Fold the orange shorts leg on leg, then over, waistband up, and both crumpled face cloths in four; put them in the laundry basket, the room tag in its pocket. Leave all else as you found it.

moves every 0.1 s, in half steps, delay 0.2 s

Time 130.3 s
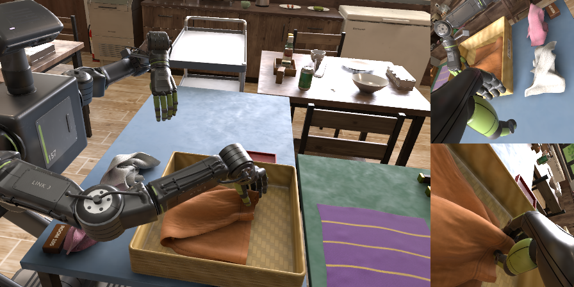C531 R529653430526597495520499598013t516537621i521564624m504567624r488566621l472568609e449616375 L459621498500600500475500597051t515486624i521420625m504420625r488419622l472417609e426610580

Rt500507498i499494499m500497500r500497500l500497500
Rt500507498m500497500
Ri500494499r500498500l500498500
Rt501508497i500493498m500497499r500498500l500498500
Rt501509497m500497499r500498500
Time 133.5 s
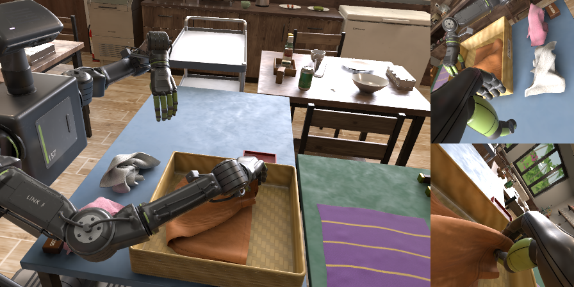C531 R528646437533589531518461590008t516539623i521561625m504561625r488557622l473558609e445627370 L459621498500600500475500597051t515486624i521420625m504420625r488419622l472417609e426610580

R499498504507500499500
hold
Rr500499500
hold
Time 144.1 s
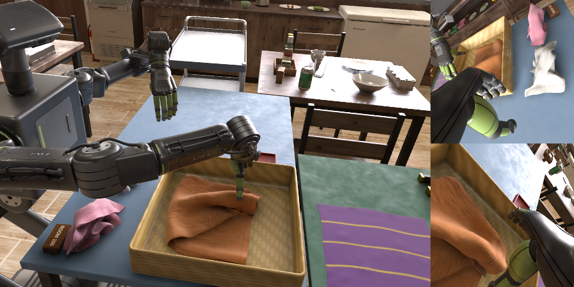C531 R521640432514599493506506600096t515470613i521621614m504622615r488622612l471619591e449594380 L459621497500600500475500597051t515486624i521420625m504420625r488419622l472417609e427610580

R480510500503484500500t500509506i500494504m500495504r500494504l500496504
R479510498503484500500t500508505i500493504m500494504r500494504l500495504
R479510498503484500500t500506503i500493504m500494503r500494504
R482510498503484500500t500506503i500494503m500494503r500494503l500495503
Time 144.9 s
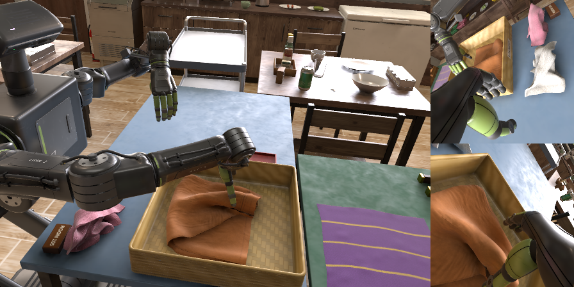C531 R513645433514599501481501598096t515488623i521607624m504609624r488608621l472607601e448598376 L459621498500600500475500597051t515486624i521420625m504420625r488419622l472417609e427610580

R484508498501488499500t500505501m500494500r500494500l500499501
R489504497500492500500i500496501m500494501
R493502499501494501500t500506501i500495501m500499500l500497502
R494500500t500501500i500498500m500498500l500498501
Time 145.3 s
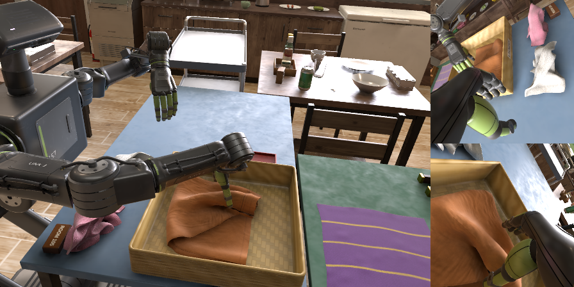C531 R510647433514599504473500596094t515493624i521602626m504602625r488601622l472604603e448600374 L459621497500600500475500597051t515486624i521420625m504420625r488419622l472417609e427610580

Rl500497502
Rt500498500
hold
R499498499
R497508500
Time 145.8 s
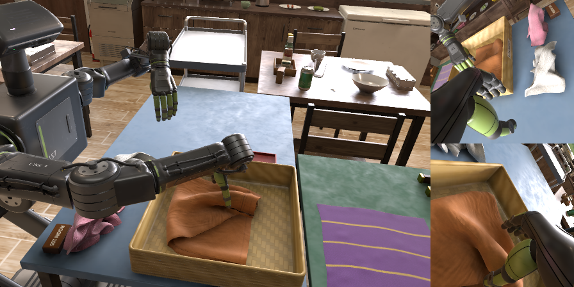C531 R510647433513599504472499596092t515494625i521600626m504600625r488600621l472600605e448600374 L459621498500600500475500597051t515486624i521420625m504420625r488419622l472417609e427610580

R493518501
R493524501
R493524501
R494524503
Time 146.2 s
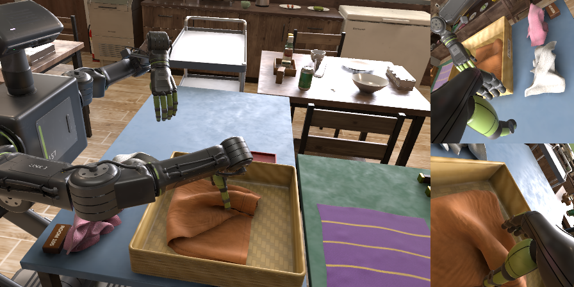C531 R509651433513599504472500596091t515494625i521600626m504600625r488600621l472600605e448602374 L459621498500600500475500597051t515486624i521420625m504420625r488419622l472417609e427610580

R494520503
R494512503
R496504499
Re500494500
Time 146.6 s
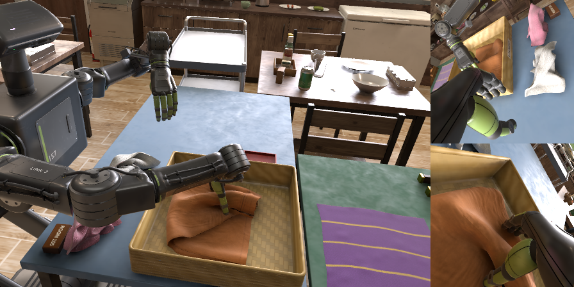C531 R508655434513599504472500596091t515494625i521600626m504600625r488600621l472600605e448605373 L459621498500600500475500597051t515486624i521420625m504420625r488419622l472417609e427610580

Le501502499
hold
hold
hold
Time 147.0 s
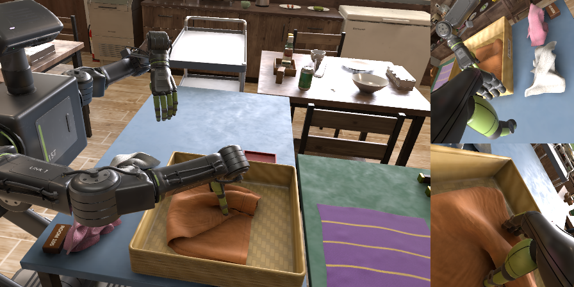C531 R508656434513599504472500596091t515494625i521600626m504600625r488600621l472600605e448604373 L459621498500600500475500597051t515486624i521420625m504420625r488419622l472417609e427610580

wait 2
R499500499
R499502499
R499502499
R499502499
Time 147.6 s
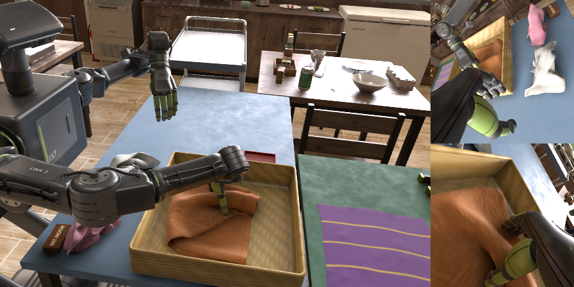C531 R508656434513599504472500596091t515494625i521600626m504600625r488600621l472600605e448605373 L459621497500600500475500597051t515486624i521420625m504420625r488419622l472417609e427610580

R499502499
hold
R499500499
R499502499
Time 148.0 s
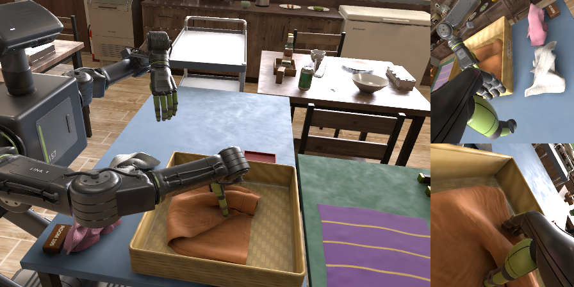C531 R508657434513599504472500596091t515494625i521600626m504600625r488600621l472600605e448605373 L459621498500600500475500597051t515486624i521420625m504420625r488419622l472417609e427610580

hold
R497502500
R499500499t500497499i500503499m500502500r500503500l500502499
R499500496
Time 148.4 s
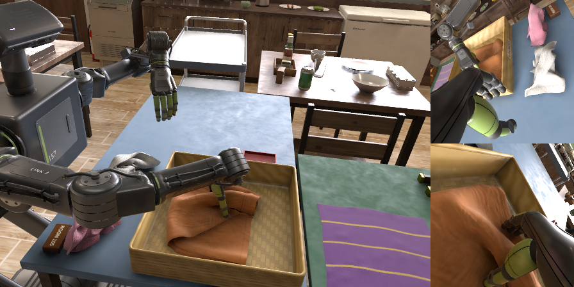C531 R508657434513599504472499596091t515494625i521600625m504600625r488600621l472600605e448605373 L459621498500600500475500597051t515486624i521420625m504420625r488419622l472417609e427610580

R500500494t500495498i500506498m500505500r500505500l500504498
R500500494t500497499i500505498
R501500493t500496499i500506498m500505499r500505499l500504498
R500500492t500496499i500506498m500505499l500503498
